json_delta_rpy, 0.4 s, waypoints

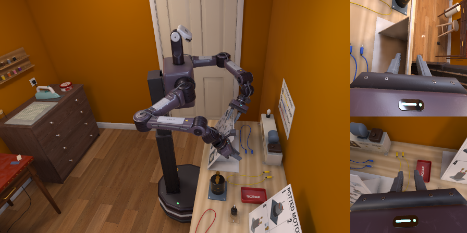R 296 -524 250, 67 0 -74, 0 -100 0, 26. L 344 -201 242, -55 -40 -73, -84 23 50, 38. Base. Camera 29 -1349 1095, -3 83 -56, 99 -4 -11

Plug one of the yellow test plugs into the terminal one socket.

{"right": {"position": {"x": 0.1, "y": 0.5, "z": 0.1}}, "left": {"position": {"x": -0.5, "y": -0.9, "z": -0.9}, "rotation": {"roll": -0.3, "pitch": -0.2, "yaw": 0.2}, "grip": 0.32}, "base": {"forward": -0.1, "left": 0.2, "turn_left": 0.0}}
